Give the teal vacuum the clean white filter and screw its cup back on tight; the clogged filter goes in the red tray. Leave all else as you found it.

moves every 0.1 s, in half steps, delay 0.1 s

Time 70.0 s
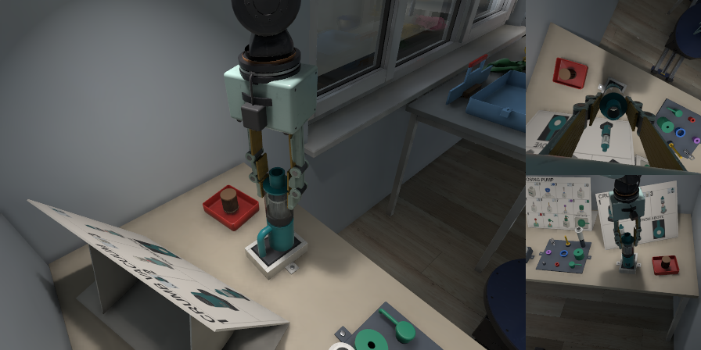C539 R500604365500600500579500439056e604463369

R500502500500582500500
R500502500500582500500
R500502500500584500500
R500502500500584500500
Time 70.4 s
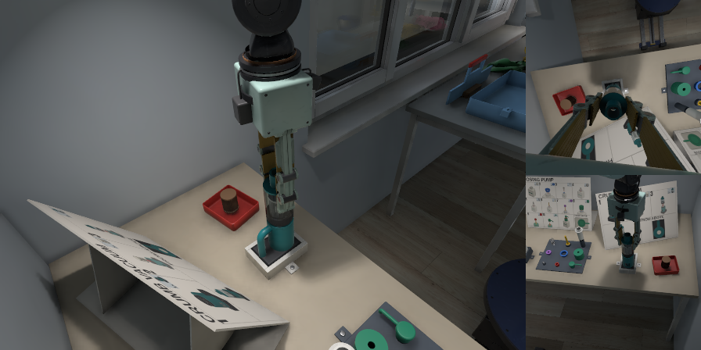C539 R500604365500600500529500404056e604463369

R500502500500584500500
R500502500500584500500
R500502500500584500500
R500502500500582500500
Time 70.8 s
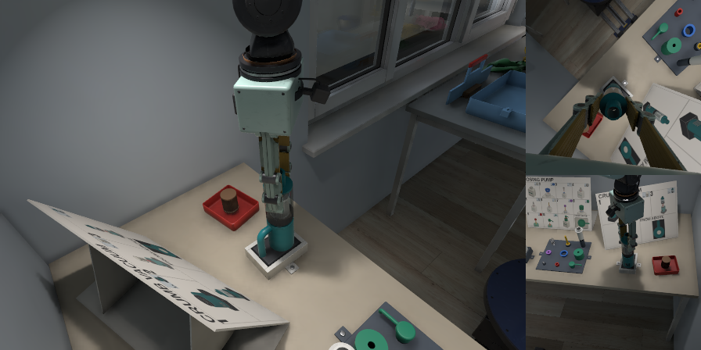C539 R500604365500600500467500406056e604463369

R500502500500582500500
R500502500500584500500
R500502500500584500500
R500502500500584500500
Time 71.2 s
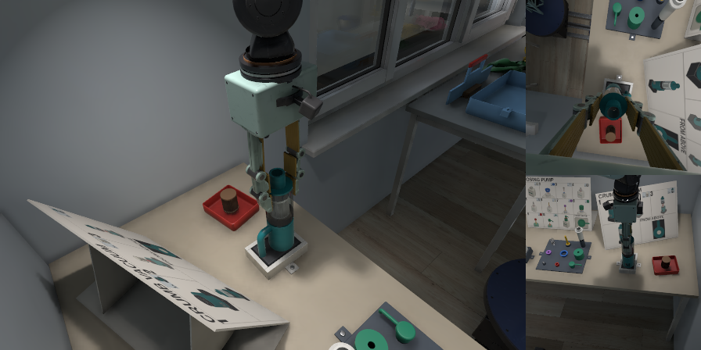C539 R500604365500600500418500443056e604463369

R500502500500584500500
R500502500500584500500
R500502500500582500500
R500502500500582500500
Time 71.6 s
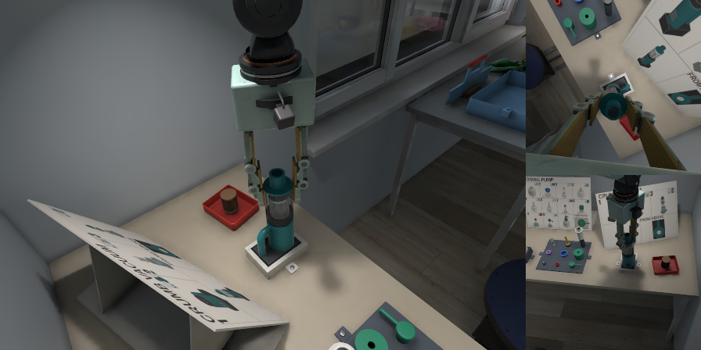C539 R500604365500600500400500502056e604463369

R500502500500584500500
R500502500500584500500
R500502500500584500500
R500502500500584500500
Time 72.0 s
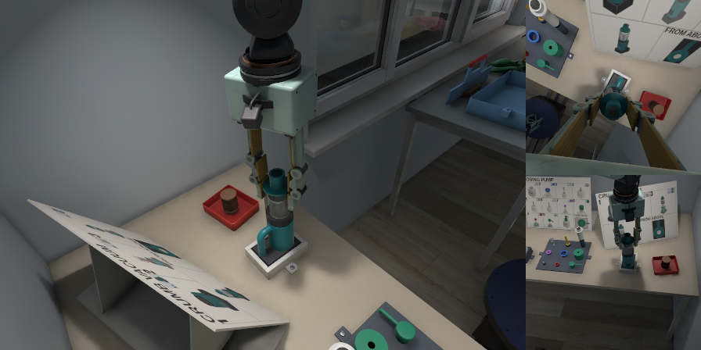C539 R500605365500600500420500559056e603463369

R500502500500580500500
R500502500500566500500
R500502500500548500500
R500500500500526500500
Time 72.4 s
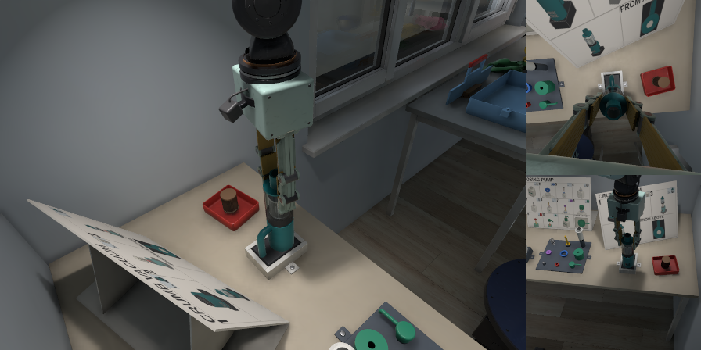C539 R500605365500600500462500592056e603464369

hold
hold
R500502500500500500512
hold
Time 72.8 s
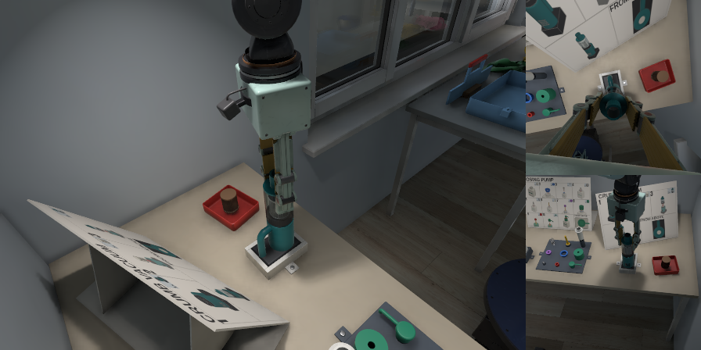C539 R500605365500600500468500595056e603464369

hold
R500500500
R500498500500496500500
R500500500500482500500
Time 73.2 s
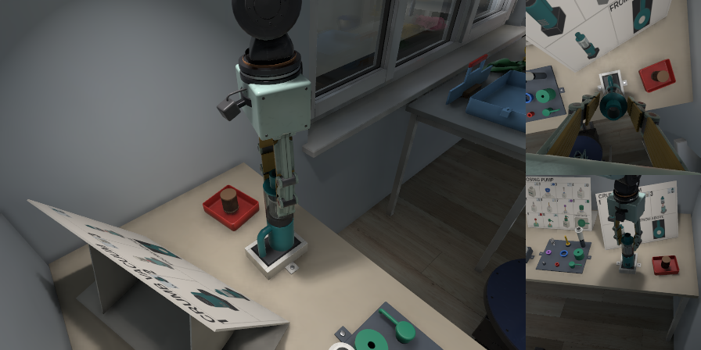C539 R500605365500600500468500595069e603464369

R500500500500464500500
R500500500500442500500
R500500500500426500500
R500500500500420500500
